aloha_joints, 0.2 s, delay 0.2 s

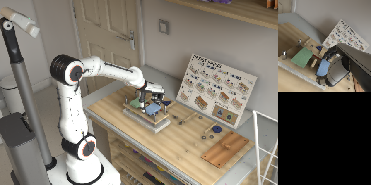R joints -16 -4 130 -22 21 17, 547 142 120, 0 -1 -100, 99 14 0, 79, tips 22 16 177, 34 116 178, 9 116 178, -14 61 79, -31 59 72. Torso joints 495. Base. Camera -289 -1033 1185, 45 69 -56, 82 -58 -5
[-0.282, -0.065, 2.264, -0.386, 0.362, 0.300, 0.58, 0.022, 0.016, 0.177, 0.034, 0.116, 0.178, 0.009, 0.116, 0.178, -0.014, 0.061, 0.079, -0.031, 0.059, 0.072, 0.495, 0.000, 0.000, 0.000]

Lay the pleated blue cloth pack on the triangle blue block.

[-0.273, -0.057, 2.270, -0.349, 0.338, 0.279, 0.47, 0.023, 0.035, 0.175, 0.033, 0.107, 0.177, 0.009, 0.107, 0.176, -0.015, 0.061, 0.079, -0.031, 0.059, 0.073, 0.495, 0.000, 0.000, 0.000]
